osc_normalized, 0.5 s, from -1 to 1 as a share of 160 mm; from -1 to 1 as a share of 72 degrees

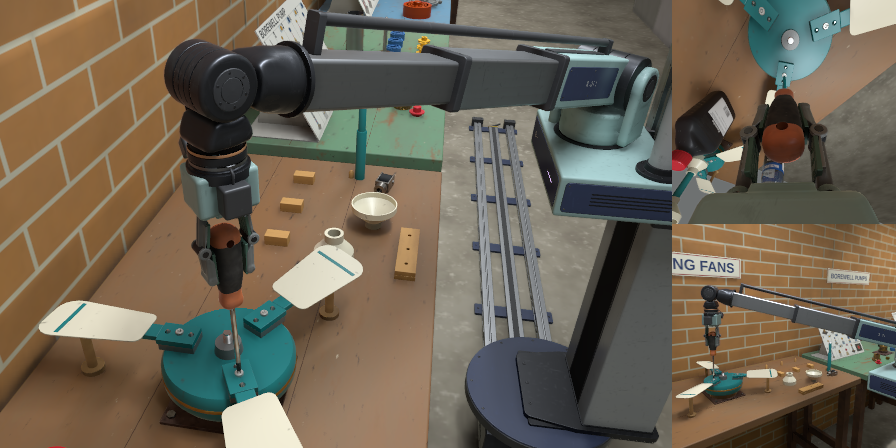R 650 751 1159, 0 0 -100, -76 -66 0, 34. Base. Camera 449 1321 1601, 11 -83 -54, -99 -14 2

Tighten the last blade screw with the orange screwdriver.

[0.001, 0.007, -0.033, -0.001, 0.002, 0.149, 0.47, 0.000, 0.000, 0.000]
